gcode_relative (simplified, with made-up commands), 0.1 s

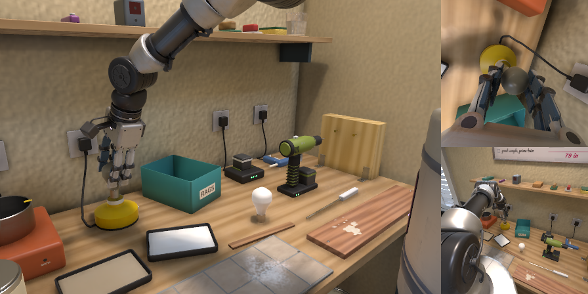R 715 306 131, 40 11 -91, 91 6 41, 50. Camera 2 511 404, 77 -57 -29, -59 -81 0

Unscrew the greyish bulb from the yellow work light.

G91 G1 X0.3 Y0.5 Z-0.6 A-1.9 B-0.9 C8.3 S47.8
